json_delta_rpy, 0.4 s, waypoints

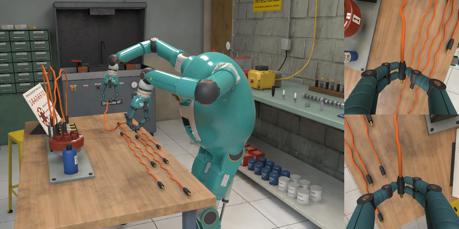R 448 -442 157, 21 8 -98, 95 -26 18, 10, tips 0 -16 144, 12 12 146, -12 11 146. L 447 183 158, 24 -17 -96, -96 -22 -20, 10, tips 0 15 144, 12 -12 146, -12 -12 146. Base. Camera 813 1664 595, -33 -91 -25, -94 35 -1

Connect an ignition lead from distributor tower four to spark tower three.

{"right": {"position": {"x": 29.4, "y": 59.2, "z": 91.1}, "rotation": {"roll": 16.9, "pitch": -7.9, "yaw": -15.9}, "grip": 0.00, "thumb": {"thumb_x": 0.0, "thumb_y": 18.3, "thumb_z": -8.2}, "index": {"index_x": 0.0, "index_y": -14.3, "index_z": -6.3}, "middle": {"middle_x": 0.0, "middle_y": -14.1, "middle_z": -6.1}}, "left": {"position": {"x": 29.5, "y": 21.4, "z": 90.7}, "rotation": {"roll": -22.2, "pitch": -8.8, "yaw": 13.5}, "grip": 0.00, "thumb": {"thumb_x": 0.0, "thumb_y": -18.4, "thumb_z": -8.3}, "index": {"index_x": 0.0, "index_y": 15.2, "index_z": -7.0}, "middle": {"middle_x": 0.0, "middle_y": 13.3, "middle_z": -6.0}}, "base": {"forward": 0.1, "left": 0.1, "turn_left": 0.0}}
